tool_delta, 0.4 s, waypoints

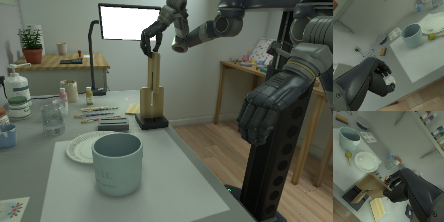R -58 133 977, -5 100 6, -84 -1 -54, 1, tips 16 38 125, 26 54 125, 5 53 125, -12 52 122, -28 52 109. L 203 215 430, 0 100 0, 93 0 36, 29, tips 15 -25 124, 21 -69 125, 4 -69 125, -12 -70 122, -28 -72 109. Base. Camera 1196, 2 37 93, 100 -5 0

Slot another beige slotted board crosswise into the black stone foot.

R505499565500500500499t502533484i493481490m500493497r501495497l500500500 L500500500500500500501t500500500i500500500m500500500r500500500l500500500 B500500500
